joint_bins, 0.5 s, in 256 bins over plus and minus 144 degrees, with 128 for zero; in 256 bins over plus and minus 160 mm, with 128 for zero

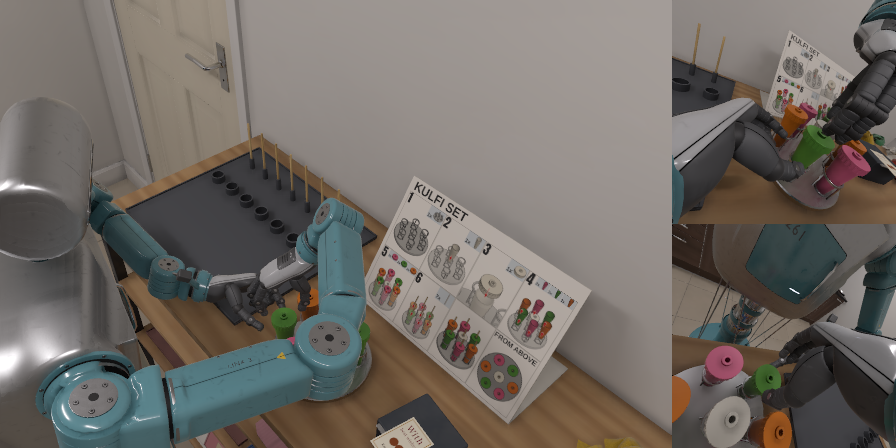R joints 89 10 -85 73 119 -93 -92, 408 -1 150, 0 1 -100, -91 41 0, 56, tips 15 11 124, 21 82 125, 4 83 125. L joints 31 50 -75 128 144 41 -23, 397 44 83, 28 -90 -34, -96 -30 0, 29, tips 15 -17 125, 15 -78 126, 6 -43 74. Torso joints 337. Base. Camera 99 -749 1083, 37 65 -67, 87 -49 1

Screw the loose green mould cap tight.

128 128 128 128 128 128 127 149 128 128 128 128 128 128 128 128 128 128 127 128 127 128 128 127 76 128 128 128 128 128 128 128 128 128 128 128 128 128
